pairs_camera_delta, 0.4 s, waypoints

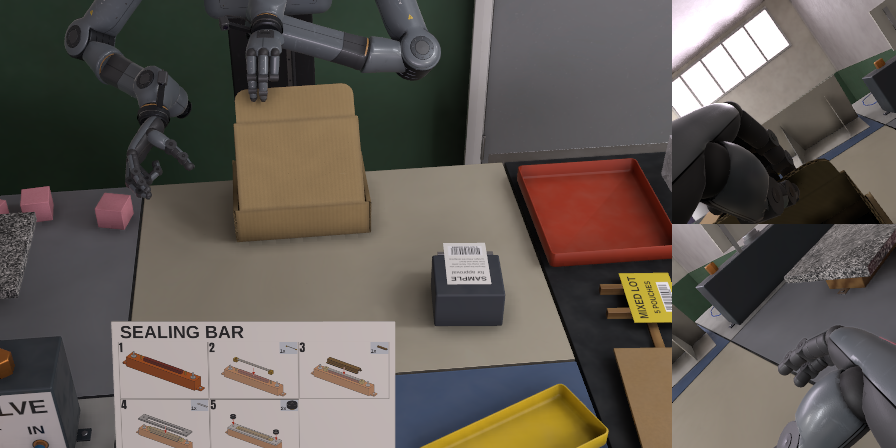R -329 -92 1990, 62 73 -30, -78 52 -34, 81, tips 17 -2 124, 28 96 125, 6 95 125, -13 40 67. L -152 -252 1991, 0 100 3, -6 -3 100, 0, tips 17 -43 122, 24 -57 124, 6 -57 124, -14 -43 56. Base. Camera 1256, -2 -79 -61

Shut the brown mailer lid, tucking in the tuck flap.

R: position x=+0 y=+14 z=-35 rotation rx=+7.3 ry=-7.8 rz=-13.9 grip=-1 thumb thumb_x=+0 thumb_y=+0 thumb_z=+0 index index_x=+0 index_y=+0 index_z=+0 middle middle_x=+0 middle_y=-1 middle_z=+0 ring ring_x=+0 ring_y=+0 ring_z=-1 | L: position x=+0 y=+0 z=+0 rotation rx=+0.1 ry=-0.1 rz=+0.0 grip=+1 thumb thumb_x=+3 thumb_y=-21 thumb_z=-10 index index_x=-1 index_y=+11 index_z=-4 middle middle_x=+0 middle_y=+12 middle_z=-6 ring ring_x=+0 ring_y=+0 ring_z=+0 | base forward=+0 left=+0 turn_left=+0.0
